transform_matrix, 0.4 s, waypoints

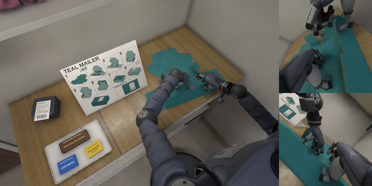R 498 -234 62, 46 12 -88, 85 25 47, 28, tips 15 17 106, 16 78 108, 6 43 75, -10 40 66, -21 39 60. L 560 -157 -1, 1 -1 -100, -37 93 -1, 29, tips 16 -16 107, 16 -78 108, 6 -43 74, -10 -40 66, -22 -39 59. Base. Camera 145 311 870, 47 -19 -86, -39 -92 -1
right matrix: -0.276 0.846 0.455 0.498 0.961 0.248 0.122 -0.234 -0.010 0.471 -0.882 0.062; gripper: 0.028; thumb: 0.015 0.017 0.106; index: 0.016 0.078 0.108; middle: 0.006 0.043 0.075; ring: -0.010 0.040 0.066; little: -0.021 0.039 0.060
left matrix: -0.929 -0.371 0.005 0.560 -0.371 0.929 -0.008 -0.157 -0.002 -0.009 -1.000 -0.001; gripper: 0.029; thumb: 0.016 -0.016 0.107; index: 0.016 -0.078 0.108; middle: 0.006 -0.043 0.074; ring: -0.010 -0.040 0.066; little: -0.022 -0.039 0.059
base: 0.000 0.000 0.000

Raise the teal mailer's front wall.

right matrix: -0.375 0.802 0.464 0.461 0.927 0.326 0.185 -0.236 -0.003 0.500 -0.866 0.072; thumb: 0.014 0.017 0.105; index: 0.015 0.078 0.107; little: -0.021 0.038 0.061
left matrix: -0.929 -0.369 -0.005 0.557 -0.369 0.929 -0.004 -0.155 0.006 -0.002 -1.000 -0.019; gripper: 0.034; thumb: 0.019 -0.012 0.108; index: 0.015 -0.080 0.109; little: -0.022 -0.039 0.060
